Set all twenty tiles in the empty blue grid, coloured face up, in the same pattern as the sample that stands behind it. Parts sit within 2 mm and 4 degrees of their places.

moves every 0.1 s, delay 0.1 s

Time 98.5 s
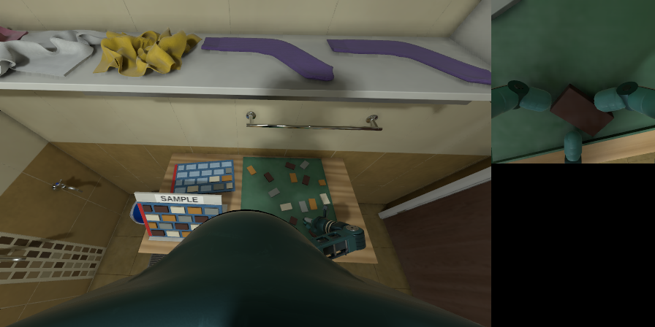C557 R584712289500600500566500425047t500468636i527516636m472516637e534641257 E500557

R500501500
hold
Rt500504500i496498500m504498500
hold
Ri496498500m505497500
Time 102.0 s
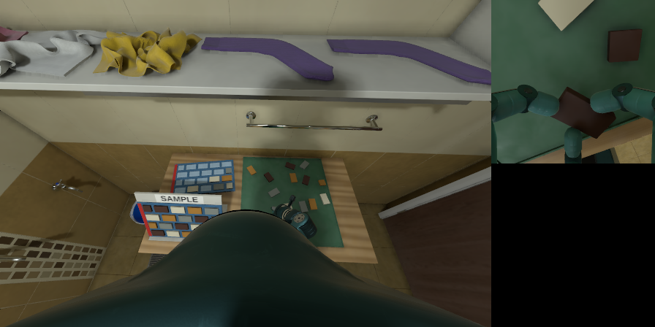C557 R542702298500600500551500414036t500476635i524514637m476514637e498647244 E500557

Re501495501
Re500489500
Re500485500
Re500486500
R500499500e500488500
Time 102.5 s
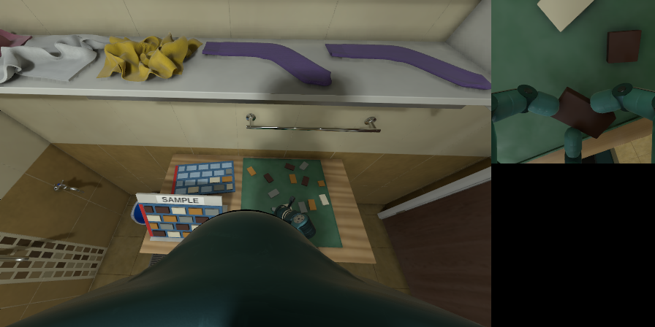C557 R542705298500600500551500414036t500476635i524514637m476514637e498646244 E500557

Re500492500
hold
hold
hold
hold
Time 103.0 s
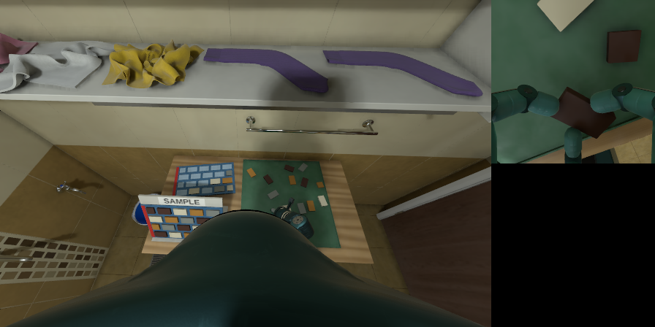C557 R542710298500600500551500414036t500476635i524514637m476514637e498647244 E500557

B503500500
B512500500
B527500500
B542500500
B552500500
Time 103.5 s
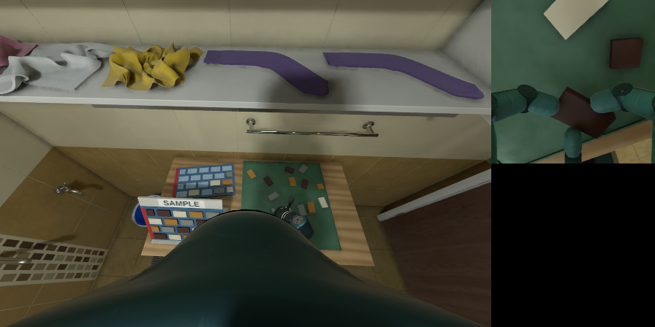C557 R542709300500600501551500414036t500476635i524514637m476514637e498647247 E500557

B556500500
B554500500
B547500500
B535500500
B519500500
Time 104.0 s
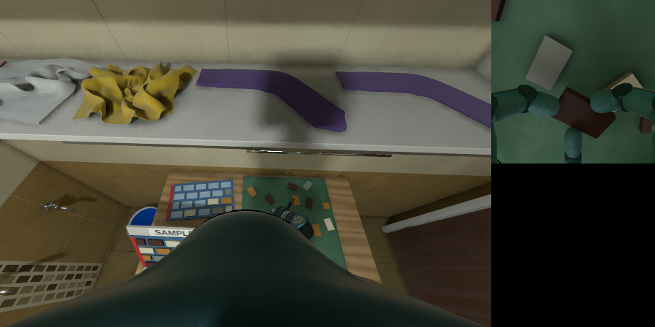C558 R542710297500600499551499414036t500476635i524514637m476514637e498647242 E500557

hold
hold
hold
hold
hold
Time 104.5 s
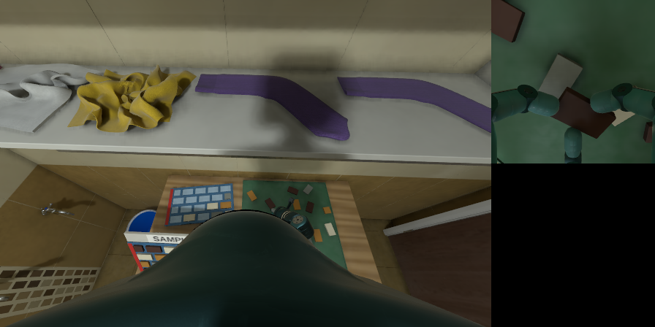C557 R542709299500600500551500414036t500476635i524514637m476514637e498647245 E500557

hold
hold
hold
hold
R491499501500497500500
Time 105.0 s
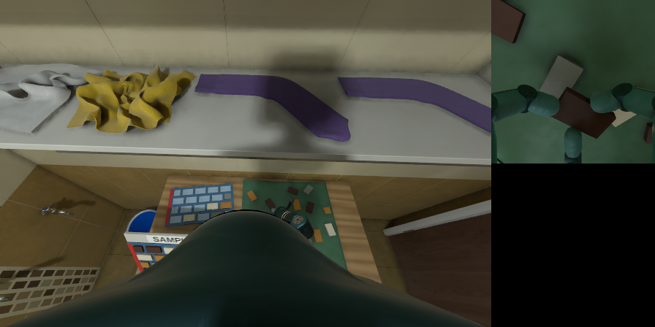C557 R542709298500600500551500414036t500476635i524514637m476514637e498647244 E500557

R481499504500494500500
R468499507500489500500
R458498509500486500500
R451498509500484500500
R450498509500483500500i490494494m511494494
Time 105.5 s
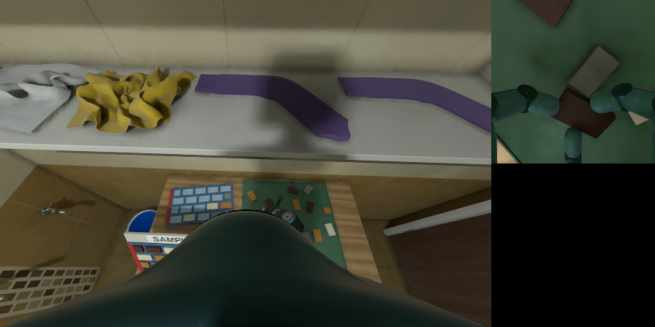C557 R532709300501600500561499421036t500476635i524514637m476514637e495647239 E500557

R449498510500482501500t500503499i489494494m512494493
R448498511501483501500t500504498i487493493m513493492
R448498511501483501500
R448498511500482501500
R448499512500482501500
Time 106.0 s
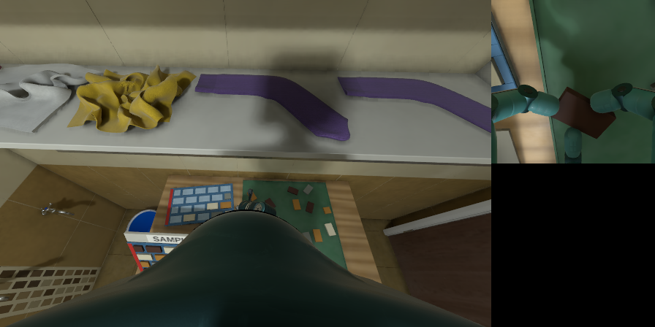C557 R503708305501600500584499446036t500476635i524514637m476514637e498646233 E500557

R448499512501482502500
R448500512500482502500m513493492
R448500512500482501500m513493492
R448500512500483501500m513493492
R447500511500483501500m513493492
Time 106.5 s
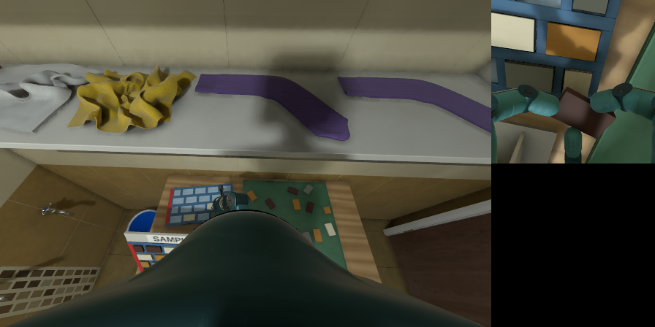C557 R475708311501600500597499477036t500476635i524514637m476514637e503647242 E500557

R447500509500484501500m513493492
R447500507500485502500m513493492
R447501504500487502500m513493492
R447501501500488501500i487493492m513493492
R447503497500491501500i487493492m513493492
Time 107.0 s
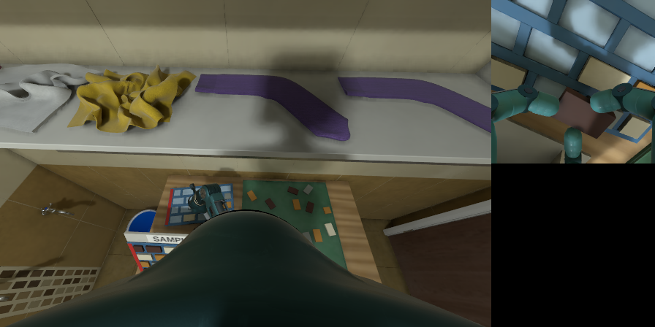C557 R450708315501600500600499503036t500476635i524514637m476514637e496647258 E500557

R447505493500494501500i487493492m513493492
R448507489500497501500i487493492m513493492
R450508488i487493492m513493492
R456508487i487493492m513493492
R463508488i487493492m513493492
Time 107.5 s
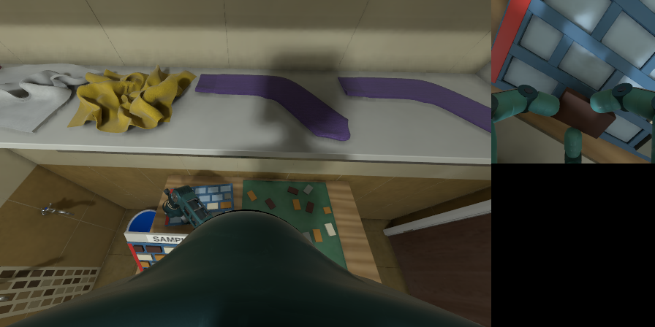C557 R420712310501600500599499515036t500476635i524514637m476514637e483643266 E500557

R474506491500501501500i487493492m513493492
R484504495i487493492m513493492
R492502498i487493492m513493492
Rt500501500i491495495m510495495
Rm510495495
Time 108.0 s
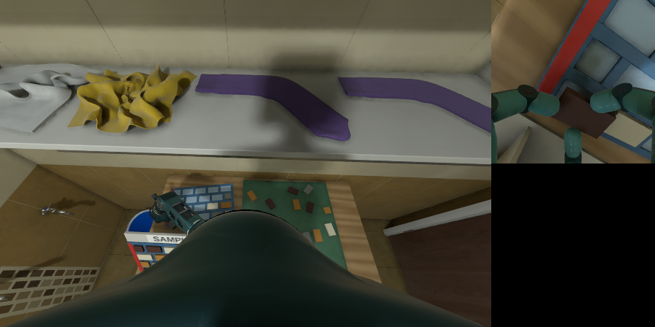C557 R408715306501600500599499514036t500476635i524514637m476514637e475640269 E500557

Rt500501499m510495494
R501500500m510495495
R501503499m510495495
R501507498501501501500m510495495
R501509498m510495495
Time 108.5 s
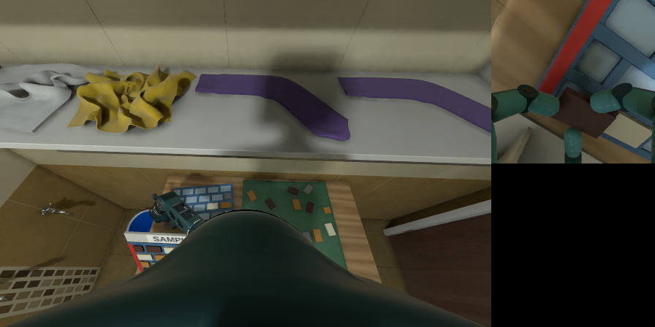C557 R408715306500600500599500514036t500476635i524514637m476514637e475640269 E500557

R501508499500500500500m510495495
R500506500m510495495
R499505500m510495495
R500504500m510495495
R500502500m510495495
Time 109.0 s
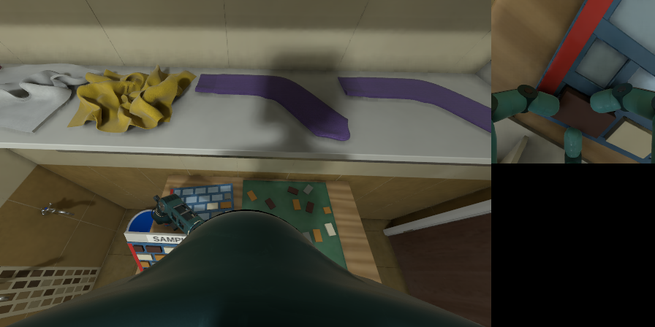C557 R408719305500600500599500513036t500476634i524514637m476514637e475640269 E500557

Rm510495494
Rt500501500m510495494
Rm510495494
Rm510495494
Ri493496496m507496496
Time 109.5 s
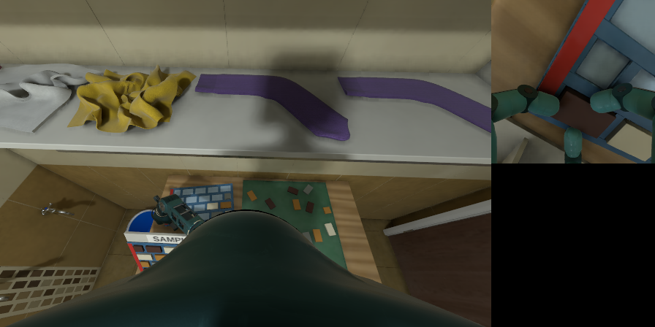C557 R408720305500600500599500513036t500476635i524514637m476514637e474640269 E500557

Ri497499499m503499499
Rt500499500i501500500m499500500
Rt500498500i501501500m499501500
Rt500497500i502501500m498501500
Rt500497500i503502500m497502500
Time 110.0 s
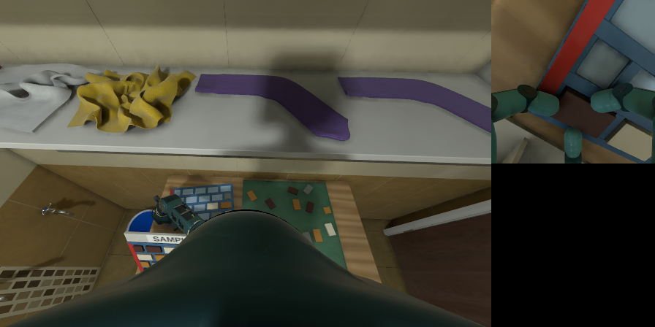C557 R408720305500600500599500513037t500475635i524514637m476514637e474640269 E500557

Rt500495501i503502500m496502500
hold
Rt500497501
Rt500498501
Ri500500499m500500499
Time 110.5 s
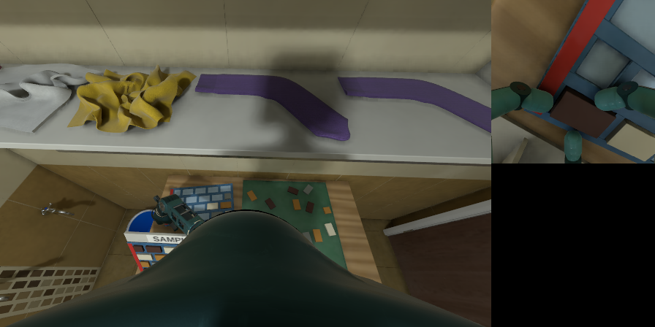C557 R408720305500600500599500513047t500470636i528516637m472516637e474640269 E500557

R500496500
R501491500
R506486502500501500500
R512483507500503500500
R522483514500507500500
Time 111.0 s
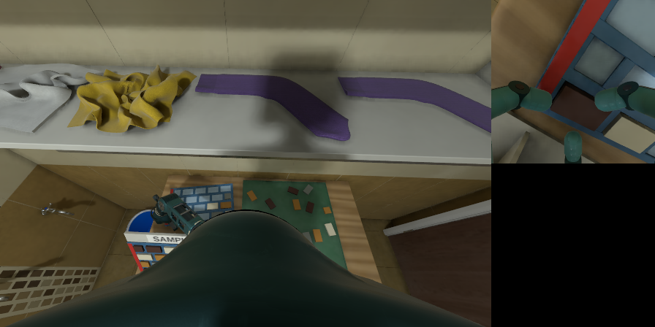C557 R409716305500600500599500513047t500469636i528516636m472516636e476641268 E500557

R532486519500510500500
R542492523500512500500
R548497525500514499500
R551500524500516499500
R551500523500517500500
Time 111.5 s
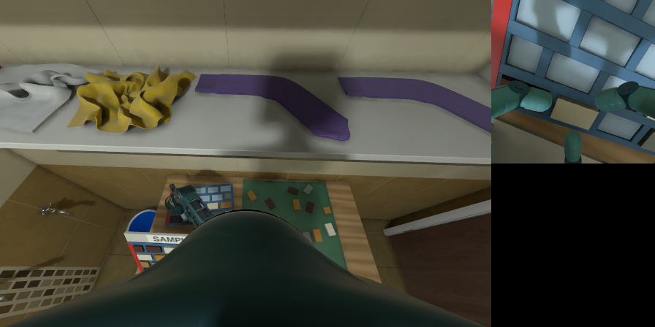C557 R427710316499600500600501494047t500469636i528516636m472516636e487644265 E500557

R552501520500517500500
R554500517500517499500
R555500515500518499500
R555500514500519499500
R555501513500518499500
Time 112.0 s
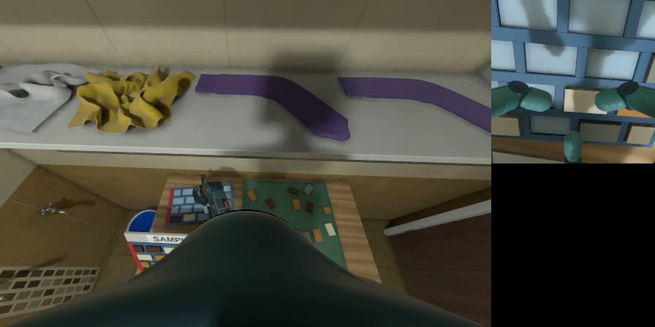C557 R455710326499600500593501463047t500469636i528516636m472516636e497647259 E500557

R555501512500518499500
R555501513500518499500
R555502513500518499500
R554503514500518499500
R553504515501518498500
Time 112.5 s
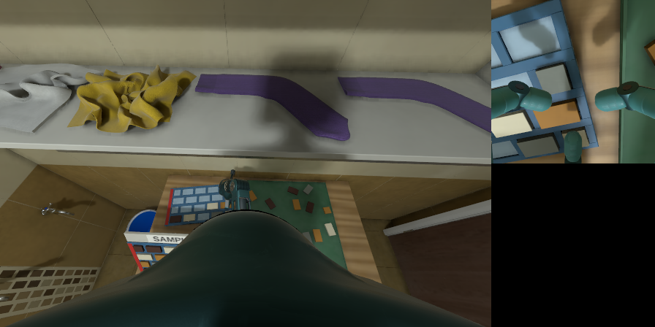C557 R484711333499600500575501434047t500469636i528516636m472516636e502647256 E500557

R548504514501516498500
R540504512500514499500
R528503509500510499500
R518502506500506499500
R508501503
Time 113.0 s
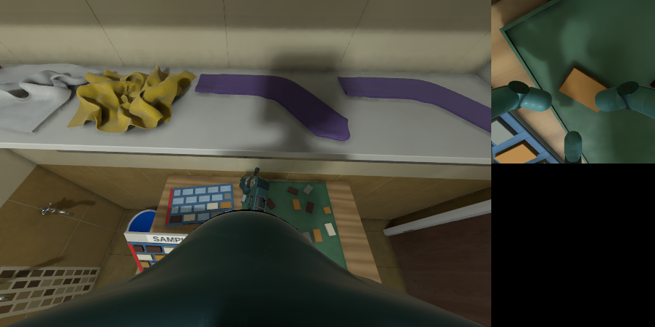C557 R507713339499600500555500416047t500469636i528516636m472516636e504646260 E500557

hold
R500500500
hold
R500501500
R500508501500501500500
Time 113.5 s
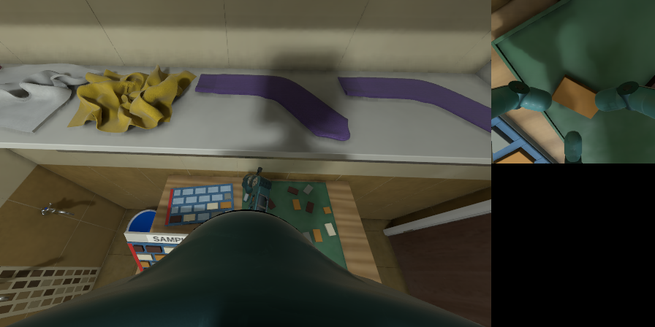C557 R509713340500600500553500415047t500469636i528516636m472516636e505646261 E500557

R500514502500502500500
R500515501500502500500
R500513501
R500509500
R500506500
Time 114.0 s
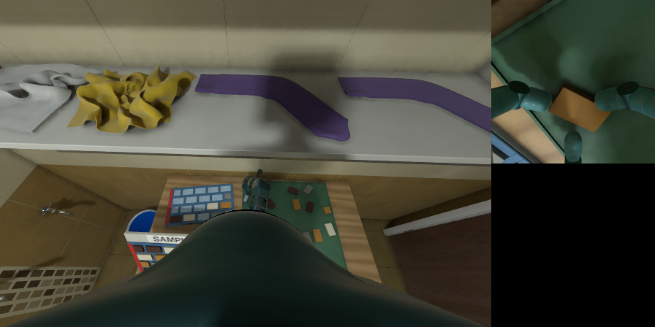C557 R509719341500600500551500414047t500469636i528516636m472516636e505646263 E500557

R500503500
hold
hold
Rt500504500i496498500m504498500
hold
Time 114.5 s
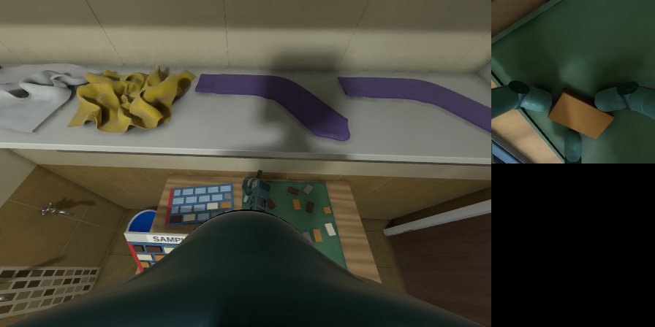C557 R509720341500600500551500414047t500469636i528516636m472516636e505646263 E500557

Ri496498500m504498500
Rt500505500i496498500m504498500
Ri496498500m504498500
Rt500500499i498499499m502499499
Rt500502498i494497497m506497497
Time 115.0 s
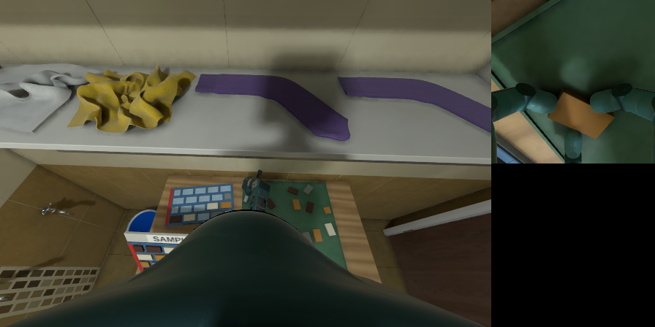C557 R509720341500600500551500414037t500474637i524514637m476514637e505646263 E500557

Rt500505496i491495494m509495494
Ri490494494m510494494
hold
Rt500504498
Rt500503499i491495495m509495495
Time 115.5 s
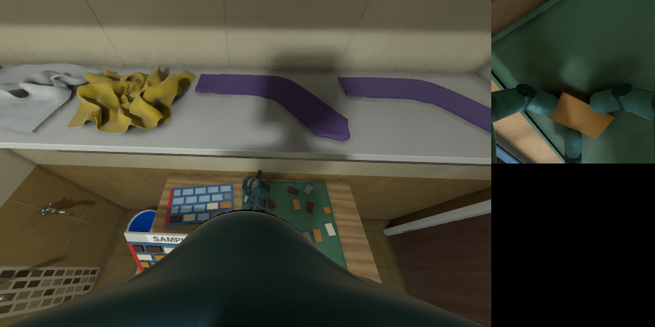C557 R509720341500600500551500414037t500475635i523514637m476514637e505646263 E500557

hold
R500498500
R500494500
R497489499500499500500i491496495
R492484498500497500500
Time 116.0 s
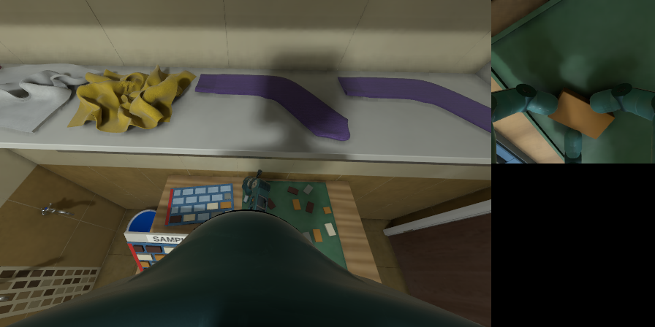C557 R509719341500600500551500414037t500475635i523514637m476514637e505646263 E500557

R483482496500494500500m509496495
R473484494500489500500
R463488492500485500500t500502499m509496495
R456492492500483500500m509496495
R452496492500481500500i491496494
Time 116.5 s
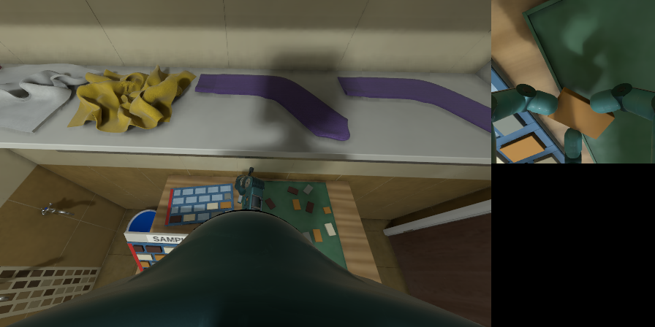C557 R498711338500600500564500423037t500475635i523514637m476514637e503647259 E500557

R451499493499481501500t500503499i490495494m510495494
R450500495499481501500t500504498i488495493m512494493
R449500496500481501500t500505498i487494492m513494492
R448499497500481501500i487494492m513494492
R447499497500481501500i487494492m513494492
